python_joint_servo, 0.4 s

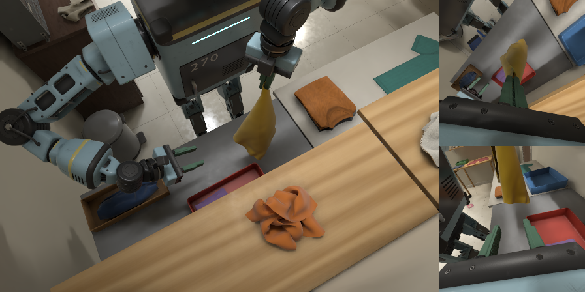R joints 36 81 -48 126 138 -44 -85, 302 -204 254, 1 91 -42, 100 -1 1, 45. L joints 153 21 -107 116 -46 70 25, 300 25 469, 5 -11 -99, 84 54 -2, 2. Torso joints 500. Base. Camera 610 -234 1045, -35 13 -93, 47 88 -6
right.servo_j([0.628, 1.419, -0.838, 2.199, 2.405, -0.770, -1.481])
right.gripper.move(0.045)
left.servo_j([2.676, 0.368, -1.863, 2.024, -0.803, 1.217, 0.438])
left.gripper.move(0.002)
torso.move(0.500)
base.move(0.000, 0.000, 0.000)

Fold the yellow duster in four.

right.servo_j([0.631, 1.420, -0.836, 2.202, 2.405, -0.770, -1.479])
left.servo_j([2.677, 0.338, -1.854, 2.002, -0.803, 1.254, 0.663])
left.gripper.move(0.003)
